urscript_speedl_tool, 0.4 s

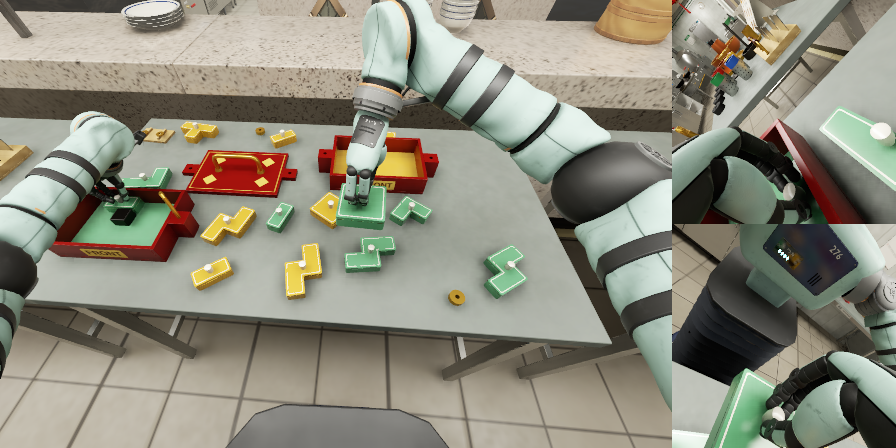R 39 303 286, 0 100 0, -46 0 -89, 7, tips 13 29 104, 20 49 105, 6 49 105. L -528 474 440, 0 100 -2, 100 -1 -2, 17, tips 13 -24 105, 21 -53 105, 6 -54 106. Base. Camera 522, -1 80 60, 100 1 0

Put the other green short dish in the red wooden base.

speedl(in_tool([0.000, 0.000, 0.000, 0.00, 0.00, 0.00]), a=5) # right
rq_move(255) # right
set_thumb([0.000, 0.000, 0.000]) # right
set_index([0.000, 0.000, 0.000]) # right
set_middle([0.000, 0.000, 0.000]) # right
speedl(in_tool([-0.001, 0.000, -0.021, 0.00, 0.00, 0.00]), a=5) # left
rq_move(198) # left
set_thumb([0.000, 0.000, 0.000]) # left
set_index([0.000, -0.003, 0.000]) # left
set_middle([0.000, 0.000, 0.000]) # left
set_base([0.000, 0.000, 0.000])
